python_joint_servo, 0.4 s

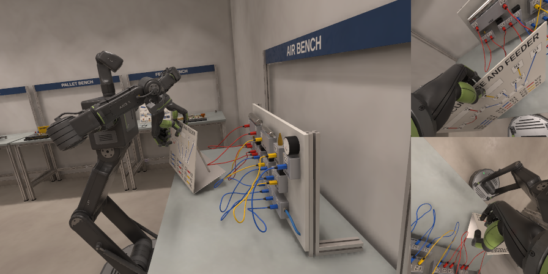R joints 90 88 -67 116 112 -96 -152, 375 -364 320, 67 28 -69, -73 12 -67, 15, tips 17 26 107, 17 68 108, 6 44 74, -10 40 66, -21 39 60. L joints 118 10 -98 120 -99 92 -60, 369 -19 296, -2 0 -100, -98 -20 2, 0, tips 17 -42 123, 22 -55 124, 3 -51 124, -12 -50 120, -27 -63 108. Torso joints 460. Base. Camera 499 -1271 554, -1 97 -25, 99 -2 -11
right.servo_j([1.563, 1.530, -1.167, 2.031, 1.956, -1.683, -2.655])
right.gripper.move(0.015)
right.move_thumb(0.017, 0.026, 0.107)
right.move_index(0.017, 0.068, 0.108)
right.move_middle(0.006, 0.044, 0.074)
right.move_ring(-0.010, 0.040, 0.066)
right.move_little(-0.021, 0.039, 0.060)
left.servo_j([2.054, 0.181, -1.704, 2.099, -1.721, 1.614, -1.052])
left.gripper.move(0.000)
left.move_thumb(0.017, -0.042, 0.123)
left.move_index(0.022, -0.055, 0.124)
left.move_middle(0.003, -0.051, 0.124)
left.move_ring(-0.012, -0.050, 0.120)
left.move_little(-0.027, -0.063, 0.108)
torso.move(0.460)
base.move(0.000, 0.000, 0.000)

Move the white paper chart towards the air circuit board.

right.servo_j([1.563, 1.531, -1.167, 2.031, 1.956, -1.683, -2.656])
right.move_middle(0.006, 0.044, 0.075)
left.servo_j([2.088, 0.195, -1.661, 2.073, -1.668, 1.636, -1.099])
left.move_thumb(0.020, -0.076, 0.103)
left.move_index(0.020, -0.036, 0.115)
left.move_middle(0.004, -0.039, 0.118)
left.move_ring(-0.012, -0.048, 0.119)
left.move_little(-0.027, -0.064, 0.108)
